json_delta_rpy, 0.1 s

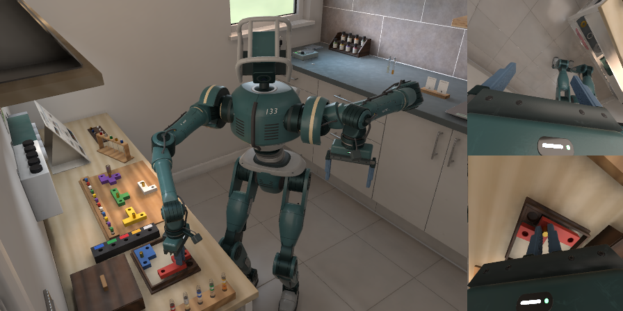R 588 -105 69, 0 -1 -100, 99 11 0, 12. L 345 380 355, 0 0 -100, 0 -100 0, 110. Base. Camera 1339 466 1013, -78 -36 -51, -40 92 -4

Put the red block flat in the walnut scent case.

{"right": {"position": {"x": -0.4, "y": 0.3, "z": -1.3}, "grip": 0.00}}
